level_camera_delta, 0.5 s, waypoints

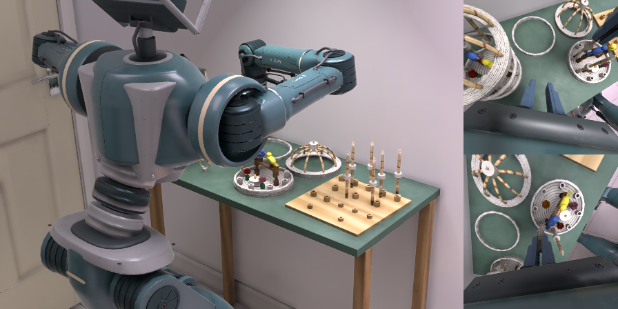R 36 732 1771, 0 100 0, -22 0 -98, 6. L -102 754 1849, 54 84 9, 16 0 -99, 21. Base. Camera 864, -2 41 91, 100 4 0

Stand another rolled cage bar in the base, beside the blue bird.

R500505500500500500498 L500500500499501501500 B500500500
